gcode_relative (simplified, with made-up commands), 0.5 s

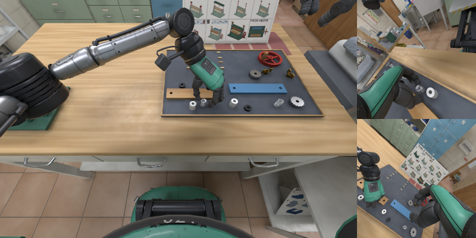R 448 -237 281, 0 0 -100, 100 9 0, 26, tips 15 27 124, 23 67 126, 6 68 126, -10 40 67, -21 39 60. L 454 -86 33, 1 -1 -100, 51 86 0, 26, tips 15 -26 124, 24 -67 125, 6 -67 125, -10 -40 66, -22 -39 59. Base. Head 0 46. Camera 179 0 380, 50 0 -86, 0 -100 0

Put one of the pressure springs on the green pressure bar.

T1 G91 G1 X0.0 Y0.0 Z0.0 A0.0 B0.0 C0.0 S26.1
T2 G91 G1 X0.0 Y0.0 Z0.0 A0.0 B0.0 C0.0 S9.1
T2 M100 (thumb) 0.1 -9.1 0.0
T2 M100 (index) 0.0 9.4 0.0
T2 M100 (middle) 0.0 9.8 0.6
